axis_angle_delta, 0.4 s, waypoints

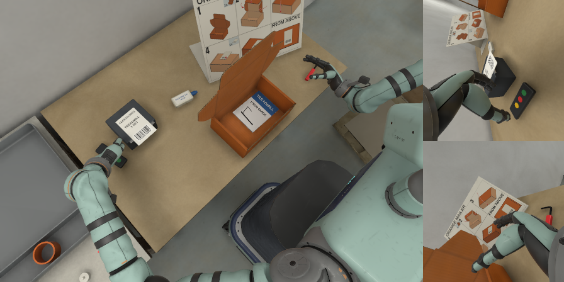R 415 -303 151, 77 63 13, 64 -72 -28, 81, tips 13 -10 103, 18 89 104, 3 90 105. L 635 357 93, 49 11 -86, -24 97 -1, 58, tips 12 -4 105, 18 -74 105, 4 -75 105. Base. Camera 284 319 858, 21 -27 -94, -69 -73 5

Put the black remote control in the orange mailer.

right position: 0.0 0.0 0.0; rotation: 0.19 -0.97 0.12 0.1; thumb: 0.0 0.0 0.0
left position: 0.9 0.8 -0.2; rotation: 0.58 -0.75 0.31 1.6; gripper: 5.8; thumb: 0.0 0.0 0.0; index: 0.0 0.0 0.0; middle: 0.0 0.0 0.0
base: 0.0 0.0 0.0
